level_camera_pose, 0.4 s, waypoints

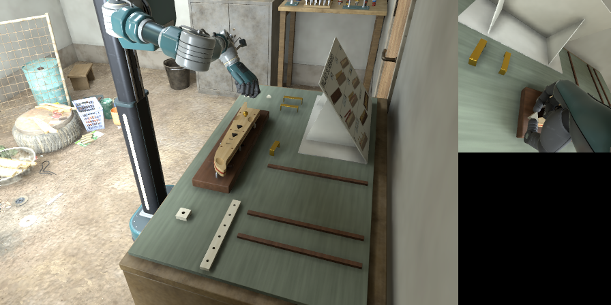R 42 618 1196, -1 100 0, 77 1 -64, 5, tips 18 32 106, 18 60 108, 7 44 68, -9 41 61, -22 40 55. Base. Camera 700, -3 59 81, 100 4 0
R510654549499600500577501436005t500500500i500500500m500500500r500500500l500500500 B500500500

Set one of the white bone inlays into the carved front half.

R507650531499600500592501462003i500497499r500500501
